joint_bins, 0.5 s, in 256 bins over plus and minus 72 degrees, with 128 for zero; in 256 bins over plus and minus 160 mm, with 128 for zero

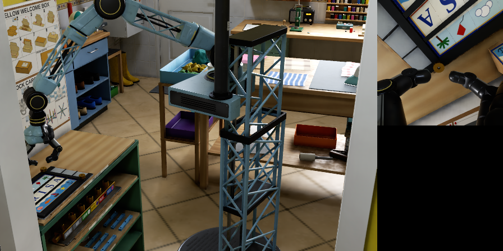R joints -44 60 12 83 -17 36 -3, 539 611 69, 2 3 -100, 39 92 4, 32, tips 0 -29 157, 30 124 157, 0 27 160, -30 125 157. Torso joints 688. Base. Camera -979 1643 978, 55 -74 -40, -80 -59 -1

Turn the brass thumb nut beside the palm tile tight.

128 126 128 129 128 129 128 54 128 128 128 128 128 128 128 128 128 128 128 128 128 128 128 128
